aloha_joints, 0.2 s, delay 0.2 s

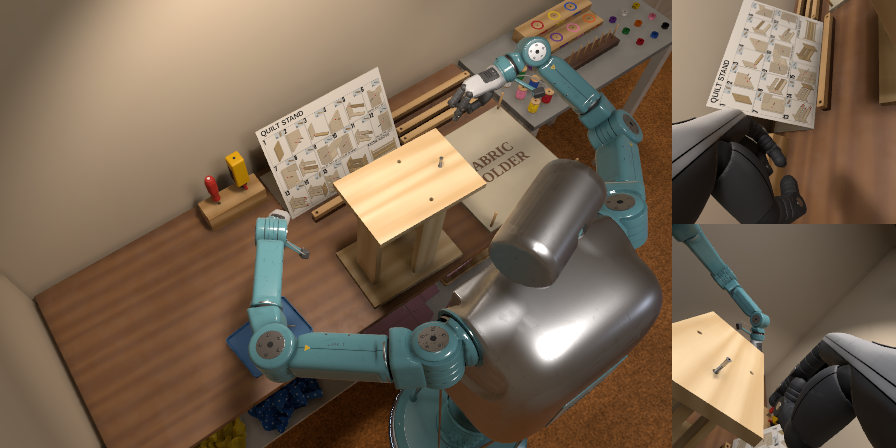R joints 64 52 -36 91 -58 73 133, 478 -197 1263, 9 49 -87, 16 85 50, 0, tips 21 44 80, 17 48 125, 6 44 75. L joints 73 54 -77 90 71 -53 -10, 559 293 1042, 10 21 -97, -73 68 7, 5, tips 18 -32 106, 18 -62 108, 7 -43 74. Torso joints 425. Base. Camera -163 575 2397, 43 -28 -86, -57 -82 -2
[1.271, 0.941, -1.337, 1.565, 1.241, -0.917, -0.181, 0.06, 0.018, -0.032, 0.106, 0.018, -0.062, 0.108, 0.007, -0.043, 0.074, 1.124, 0.908, -0.633, 1.594, -1.020, 1.282, 2.320, 0.00, 0.021, 0.044, 0.080, 0.017, 0.048, 0.125, 0.006, 0.044, 0.075, 0.425, 0.000, 0.000, 0.000]

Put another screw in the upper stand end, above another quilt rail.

[1.060, 1.023, -1.354, 1.501, 1.427, -0.674, -0.368, 0.06, 0.018, -0.032, 0.106, 0.018, -0.062, 0.108, 0.007, -0.043, 0.073, 1.123, 0.909, -0.634, 1.594, -1.021, 1.281, 2.319, 0.00, 0.021, 0.044, 0.081, 0.017, 0.048, 0.125, 0.006, 0.044, 0.075, 0.426, 0.000, 0.000, 0.000]
